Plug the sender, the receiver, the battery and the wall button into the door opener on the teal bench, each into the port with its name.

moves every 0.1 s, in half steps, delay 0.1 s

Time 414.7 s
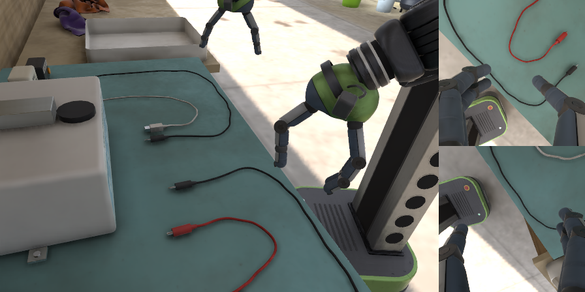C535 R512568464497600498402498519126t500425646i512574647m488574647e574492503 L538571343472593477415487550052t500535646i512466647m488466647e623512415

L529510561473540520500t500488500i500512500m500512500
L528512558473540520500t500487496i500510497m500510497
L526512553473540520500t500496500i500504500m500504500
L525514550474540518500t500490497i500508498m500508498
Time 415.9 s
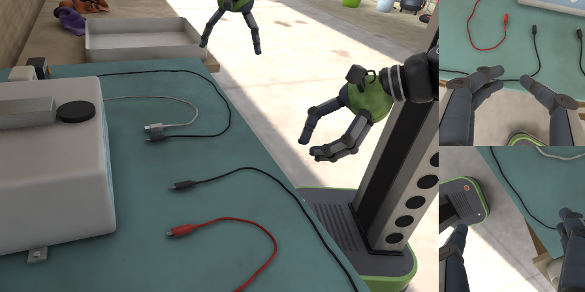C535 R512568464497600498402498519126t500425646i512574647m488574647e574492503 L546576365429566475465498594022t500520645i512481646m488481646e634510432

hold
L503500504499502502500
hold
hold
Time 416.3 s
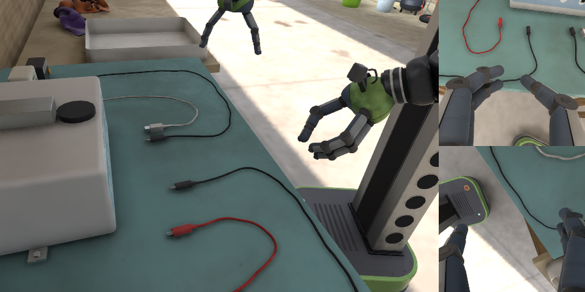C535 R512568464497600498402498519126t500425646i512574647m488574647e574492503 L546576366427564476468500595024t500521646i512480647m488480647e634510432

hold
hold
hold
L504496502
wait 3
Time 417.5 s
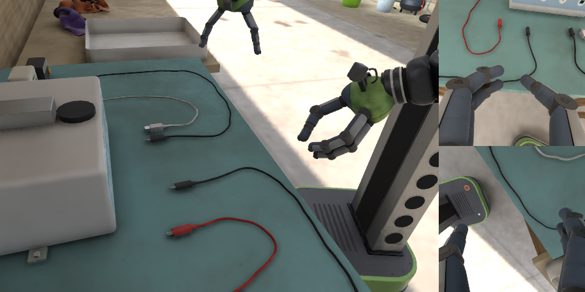C535 R511567464497600498402497519126t500425646i512574647m488574647e569491502 L545576366427564476468500595024t500521646i512480647m488480647e630510431

B544510501
L491504500 B551512501
B554513501
B554513501
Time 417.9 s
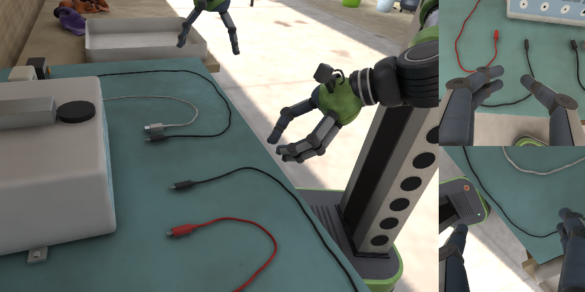C535 R491568459497600498402497519126t500425646i512574647m488574647e549491497 L526576361427564476468500595024t500521646i512480647m488480647e610510427

B551512501
B545511501
B537509501
B527507501
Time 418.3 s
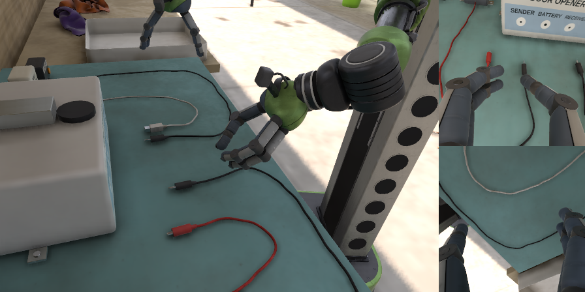C535 R470568454497600498402498519126t500425646i512574647m488574647e531492493 L505576356427564476468500595024t500521646i512480647m488480647e591510423

B516504500
hold
hold
hold
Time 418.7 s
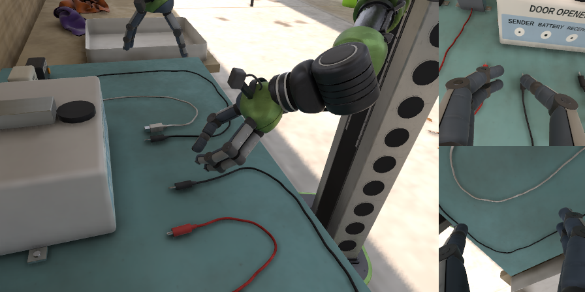C535 R465568452497600498402498519126t500425646i512574647m488574647e527492492 L500576355427564476468500595024t500521646i512480647m488480647e587510422

hold
hold
hold
hold
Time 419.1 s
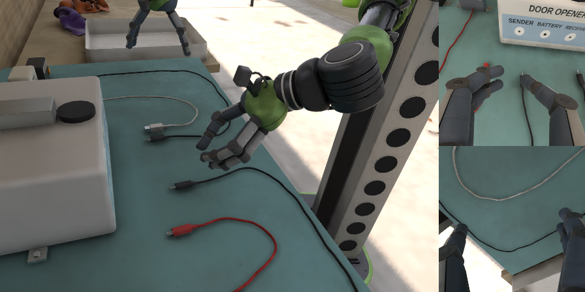C535 R466567453497600498402497519126t500425646i512574647m488574647e526491492 L501576355427564475468500595024t500521646i512480647m488480647e587510422

hold
hold
hold
hold
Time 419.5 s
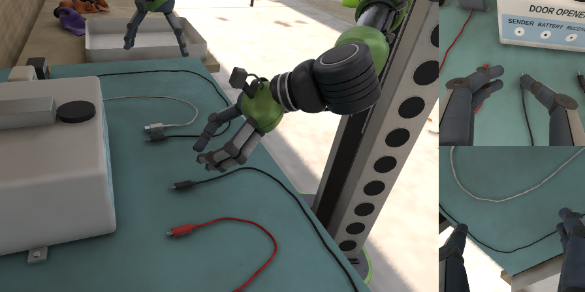C535 R465568453497600498402498519126t500425646i512574647m488574647e527492492 L500576355427564475468500595024t500521646i512480647m488480647e587510422

hold
R499500502
R502500501 L499500502501500498500
L498500504503498495500
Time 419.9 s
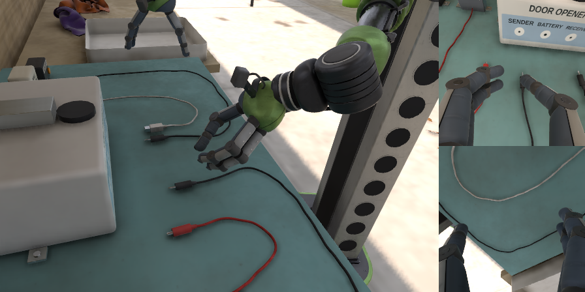C535 R465568453497600498402498519126t500425646i512574647m488574647e526491492 L500576355427564475468500595024t500521646i512480647m488480647e587510422

L494502508506498485500
L485508510511496474500
L479512514514494465500
L474516515518492458500
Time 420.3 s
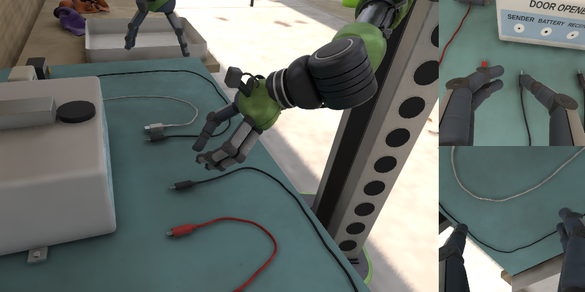C535 R466568453497600498402497519126t500425646i512574647m488574647e527492492 L499577356434571477466499594024t500521646i512480647m488480647e587510419

L473520517517490455500
L474522515518490453500
L476526515520490454500
L477526513520490454500
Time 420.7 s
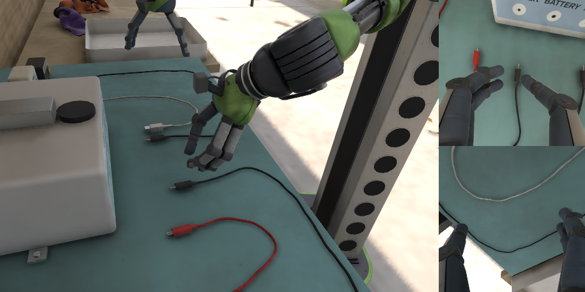C535 R465568453497600498402497519126t500425646i512574647m488574647e527492492 L495581358455587482461498592024t500521646i512480647m488480647e584511412

L480528512521492452500
L484530509521492452500
L487530507520492454500
L491528504517492459500
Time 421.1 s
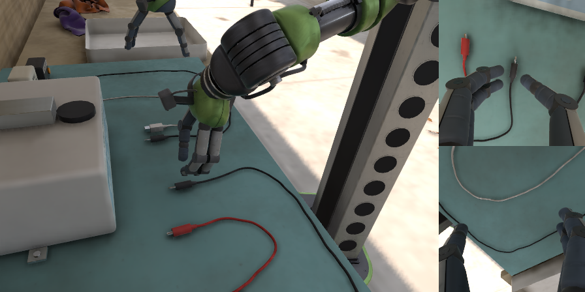C535 R465568453497600498402497519126t500425646i512574647m488574647e527492492 L492587360480598492456499590024t500521646i512480647m488480647e574511402

L495524502513494466500
L496516503511496476500
L499510502506496485500
hold
